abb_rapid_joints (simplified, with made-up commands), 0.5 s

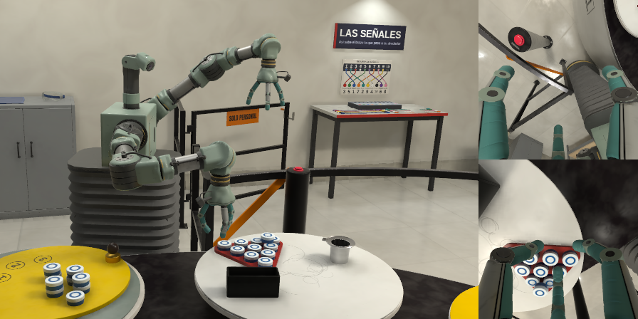R joints 72 83 -63 102 -133 123 45, 386 -525 198, 1 0 -100, -35 94 0, 53, tips 0 -35 147, 30 17 147, -30 17 147. L joints 131 5 -117 40 -101 139 -112, 560 102 500, 0 0 -100, 0 -100 0, 142, tips 0 82 147, 71 -41 147, -71 -41 147. Torso joints 336. Base. Camera 394 -2067 837, 3 97 -26, 100 -2 4
T_ROB_R: MoveAbsJ [71.7,83.4,-62.5,101.6,-133.1,122.8,44.6], v10, fine, tool0;
T_ROB_R: g_MoveTo 52.9;
T_ROB_R: Set_thumb [0.0,-34.6,146.6];
T_ROB_R: Set_index [30.1,17.2,146.7];
T_ROB_R: Set_middle [-29.7,16.8,146.6];
T_ROB_L: MoveAbsJ [131.2,4.9,-117.0,39.5,-100.8,139.4,-111.7], v10, fine, tool0;
T_ROB_L: g_MoveTo 142.1;
T_ROB_L: Set_thumb [0.0,82.0,146.6];
T_ROB_L: Set_index [71.1,-41.0,146.5];
T_ROB_L: Set_middle [-71.1,-41.0,146.5];
Set_torso [335.7];
Set_base [0.0,0.0,0.0];

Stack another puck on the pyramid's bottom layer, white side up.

T_ROB_R: MoveAbsJ [67.2,104.2,-66.6,105.5,-119.4,108.6,38.2], v300, fine, tool0;
T_ROB_R: g_MoveTo 52.8;
T_ROB_R: Set_thumb [0.0,-34.7,146.5];
T_ROB_R: Set_index [30.2,17.2,146.7];
T_ROB_R: Set_middle [-29.7,16.9,146.5];
T_ROB_L: MoveAbsJ [131.1,4.8,-117.1,39.3,-100.9,139.4,-111.9], v10, fine, tool0;
